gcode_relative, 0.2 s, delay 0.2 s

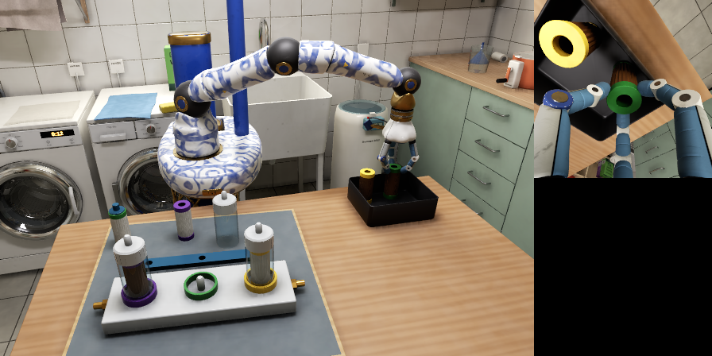R 275 571 968, 1 0 -100, -36 93 0, 36, tips 0 -25 146, 24 14 146, -21 12 146. Base. Camera 1278 70 1507, -88 11 -47, 13 99 -2

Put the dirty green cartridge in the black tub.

G91 G1 X0.0 Y0.0 Z0.0 A0.0 B0.0 C0.0 S21.1
